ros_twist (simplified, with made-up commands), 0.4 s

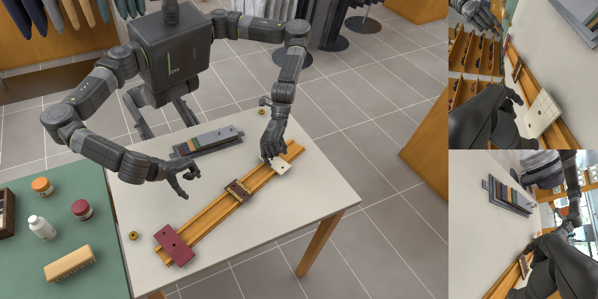R 557 -282 91, 45 25 -85, -46 89 2, 46, tips 14 5 124, 15 88 126, 6 43 74, -10 40 66, -21 39 59. L 623 30 47, 53 4 -85, -7 100 0, 45, tips 15 -6 125, 15 -87 125, 7 -44 74, -10 -40 66, -21 -39 59. Base. Camera 1026 -527 872, -50 40 -76, 63 78 0

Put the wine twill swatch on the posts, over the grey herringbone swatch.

right_twist: {linear: {x: 0.111, y: -0.189, z: -0.027}, angular: {x: -0.03, y: 0.04, z: -0.59}}
right_gripper: {position: 0.046}
right_thumb: {thumb_x: 0.000, thumb_y: 0.000, thumb_z: 0.000}
right_index: {index_x: 0.000, index_y: 0.000, index_z: 0.000}
right_middle: {middle_x: 0.000, middle_y: 0.000, middle_z: 0.000}
right_ring: {ring_x: 0.000, ring_y: 0.000, ring_z: 0.000}
right_little: {little_x: 0.000, little_y: 0.000, little_z: 0.000}
left_twist: {linear: {x: 0.000, y: 0.000, z: 0.000}, angular: {x: 0.00, y: 0.00, z: 0.00}}
left_gripper: {position: 0.044}
left_thumb: {thumb_x: 0.000, thumb_y: 0.000, thumb_z: 0.000}
left_index: {index_x: 0.000, index_y: 0.000, index_z: 0.000}
left_middle: {middle_x: 0.000, middle_y: 0.000, middle_z: 0.000}
left_ring: {ring_x: 0.000, ring_y: 0.000, ring_z: 0.000}
left_little: {little_x: 0.000, little_y: 0.000, little_z: 0.000}
cmd_vel: {linear: {x: 0.000, y: 0.000}, angular: {z: 0.000}}
